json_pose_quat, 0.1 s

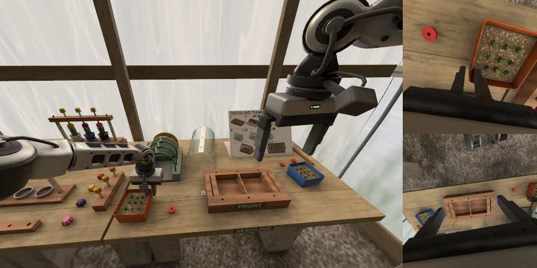R 331 -231 382, 0 0 -100, 0 100 0, 110. L 538 135 59, 2 5 -100, 14 99 5, 20. Base. Head -10 29. Camera 130 -15 556, 86 -14 -49, -17 -99 0
{"right": {"position": [0.331, -0.231, 0.382], "rotation": [0.000, 0.000, -1.000, 0.000], "gripper": 0.110}, "left": {"position": [0.538, 0.135, 0.059], "rotation": [0.006, 0.069, 0.997, 0.025], "gripper": 0.020}, "base": [0.000, 0.000, 0.000], "head": [-0.167, 0.510]}

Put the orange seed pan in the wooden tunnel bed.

{"right": {"position": [0.331, -0.231, 0.383]}, "left": {"position": [0.520, 0.137, 0.063]}}
